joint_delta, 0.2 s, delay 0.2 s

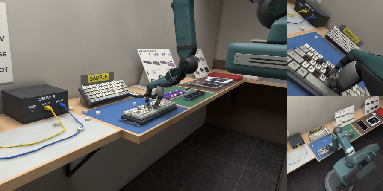R joints -3 56 137 -57 4, 460 36 871, 13 5 -99, 99 -2 13, 8, tips 15 31 124, 15 65 125, 6 44 74. Torso joints 771. Camera -23 775 1138, 56 -79 -25, -80 -59 6

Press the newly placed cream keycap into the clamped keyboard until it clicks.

R501475513509498504t500497501i500500500m500500500 T499
